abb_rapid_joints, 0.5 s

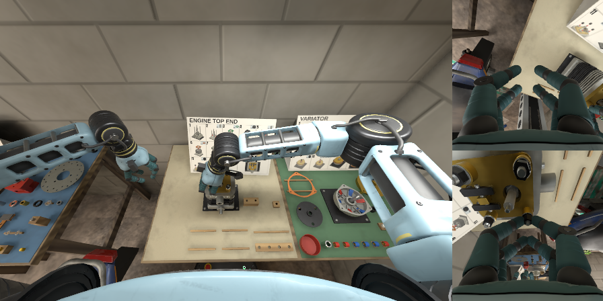R joints 85 19 -102 108 -100 60 95, 370 72 1021, 2 33 -94, -100 6 0, 8, tips 18 -11 130, 19 12 131, -19 5 128, -19 -6 128. L joints 78 74 -87 121 -97 85 -17, 398 286 1051, -1 0 -100, 43 -90 0, 19, tips 19 18 131, 19 -17 131, -19 -17 131, -19 17 131. Torso joints 833. Base. Head 0 52. Camera 129 2 1527, 62 0 -79, 0 -100 0
T_ROB_R: MoveAbsJ [85.1,19.1,-101.7,108.2,-100.4,59.7,94.7], vmax, fine, tool0;
T_ROB_R: g_MoveTo 7.5;
T_ROB_R: Set_thumb [17.9,-11.4,130.1];
T_ROB_R: Set_index [18.6,12.3,130.8];
T_ROB_R: Set_middle [-18.6,5.3,128.2];
T_ROB_R: Set_ring [-18.6,-5.9,127.9];
T_ROB_L: MoveAbsJ [78.4,73.6,-86.6,121.4,-96.6,85.3,-16.6], vmax, fine, tool0;
T_ROB_L: g_MoveTo 19.2;
T_ROB_L: Set_thumb [18.5,17.9,131.1];
T_ROB_L: Set_index [18.6,-17.5,130.8];
T_ROB_L: Set_middle [-18.6,-17.5,130.8];
T_ROB_L: Set_ring [-18.6,17.1,131.0];
Set_torso [833.2];
Set_base [0.0,0.0,0.0];
Set_head [-0.1,51.6];

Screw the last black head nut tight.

T_ROB_R: MoveAbsJ [85.7,17.7,-102.9,112.9,-113.8,63.8,135.1], vmax, fine, tool0;
T_ROB_R: g_MoveTo 0.0;
T_ROB_R: Set_thumb [18.0,-12.4,130.1];
T_ROB_R: Set_index [18.6,13.4,130.9];
T_ROB_R: Set_middle [-18.6,6.4,128.3];
T_ROB_R: Set_ring [-18.6,-6.9,127.9];
T_ROB_L: MoveAbsJ [78.4,73.5,-86.5,121.5,-96.7,85.4,-16.4], vmax, fine, tool0;
T_ROB_L: g_MoveTo 19.6;
T_ROB_L: Set_thumb [18.5,18.6,131.2];
T_ROB_L: Set_index [18.6,-17.8,130.7];
T_ROB_L: Set_middle [-18.6,-17.8,130.9];
T_ROB_L: Set_ring [-18.6,17.4,131.1];
Set_base [0.2,0.0,0.0];
